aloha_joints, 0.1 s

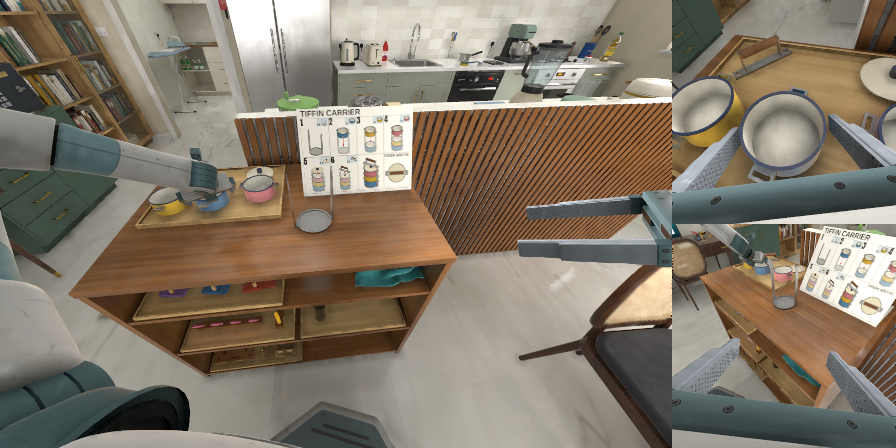R joints 38 50 8 132 -73 92 5, 465 -239 253, 31 78 -54, 88 -46 -16, 128. L joints -56 122 26 107 -138 62 116, 660 596 39, 51 54 -67, 73 -68 0, 128. Torso joints 646. Base. Camera 135 19 516, 70 16 -69, 23 -97 0
[-0.979, 2.138, 0.459, 1.872, -2.406, 1.080, 2.027, 1.00, 0.657, 0.867, 0.137, 2.300, -1.278, 1.599, 0.092, 1.00, 0.646, 0.000, 0.000, 0.000]

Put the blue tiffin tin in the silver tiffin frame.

[-0.978, 2.136, 0.458, 1.870, -2.405, 1.078, 2.024, 0.69, 0.656, 0.867, 0.136, 2.300, -1.279, 1.599, 0.092, 1.00, 0.646, 0.000, 0.000, 0.000]
